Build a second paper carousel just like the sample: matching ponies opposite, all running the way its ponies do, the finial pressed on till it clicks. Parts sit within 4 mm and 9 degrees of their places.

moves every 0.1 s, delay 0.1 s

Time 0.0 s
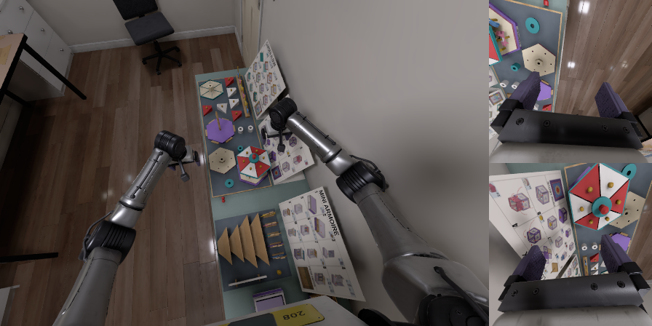C568 R534674353500600500402500479094e586628290 L439680324500600500402500479094e410635248 E489567

hold
L500500494501503500500
L500501484502509500500
L500502470503518500500
L500503459505528500460
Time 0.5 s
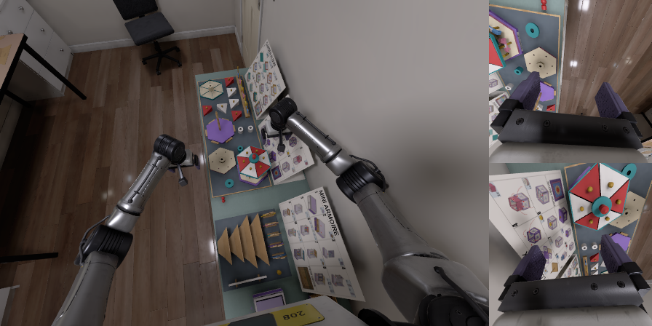C568 R534674353500600500402500479094e586628290 L439681318500600503400501493094e405637242 E489567

L500503454506535499460
L501503455507540498460
L502503458507542497460
L502503460507543496461
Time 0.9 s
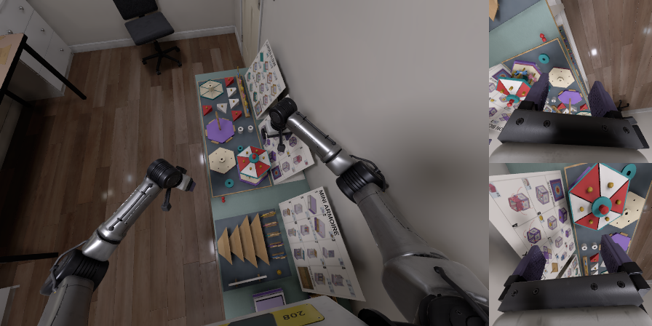C568 R534674353500600500402500479094e586628290 L440681301505599511409500541063e395636229 E489567

L502502459506543494500
L502502456505543494500
L502502453503540493500
L502503452502536493500
